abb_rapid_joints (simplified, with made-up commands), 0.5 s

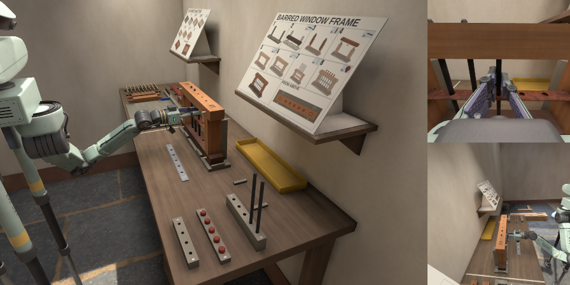R joints -93 45 76 128 -25 -39 -25, 794 191 181, 100 1 0, 1 -100 0, 9. Torso joints 606. Base. Camera 444 -871 622, 33 81 -48, 93 -38 0
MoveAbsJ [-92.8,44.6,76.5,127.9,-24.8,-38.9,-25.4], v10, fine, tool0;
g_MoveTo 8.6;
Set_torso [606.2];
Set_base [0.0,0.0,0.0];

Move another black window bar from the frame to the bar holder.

MoveAbsJ [-90.8,47.7,73.5,128.6,-27.0,-42.7,-26.9], v40, fine, tool0;
g_MoveTo 0.1;
